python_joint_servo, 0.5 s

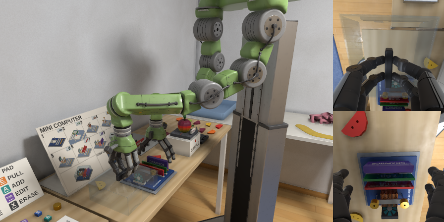R joints -24 -17 37 75 141 116 34, 401 -55 88, 0 -1 -100, -66 75 0, 126, tips 18 -82 141, 18 82 142, -18 82 142, -18 -82 142. L joints -5 16 38 38 144 113 -81, 588 152 147, -1 -1 -100, 66 -75 0, 8, tips 18 12 146, 18 -12 146, -18 -12 146, -18 12 146. Torso joints 834. Base. Camera 728 961 616, -33 -90 -28, -94 34 1
right.servo_j([-0.423, -0.293, 0.638, 1.302, 2.461, 2.025, 0.599])
right.gripper.move(0.126)
right.move_thumb(0.018, -0.082, 0.141)
right.move_index(0.018, 0.082, 0.142)
right.move_middle(-0.018, 0.082, 0.142)
right.move_ring(-0.018, -0.082, 0.142)
left.servo_j([-0.087, 0.276, 0.656, 0.672, 2.506, 1.966, -1.407])
left.gripper.move(0.008)
left.move_thumb(0.018, 0.012, 0.146)
left.move_index(0.018, -0.012, 0.146)
left.move_middle(-0.018, -0.012, 0.146)
left.move_ring(-0.018, 0.012, 0.146)
torso.move(0.834)
base.move(0.000, 0.000, 0.000)

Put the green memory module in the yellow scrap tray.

right.servo_j([-0.421, -0.294, 0.632, 1.305, 2.473, 2.009, 0.607])
left.servo_j([-0.088, 0.273, 0.656, 0.678, 2.506, 1.958, -1.402])
left.gripper.move(0.000)
left.move_thumb(0.018, -0.004, 0.139)
left.move_index(0.018, 0.012, 0.134)
left.move_middle(-0.018, 0.013, 0.134)
left.move_ring(-0.018, -0.010, 0.135)
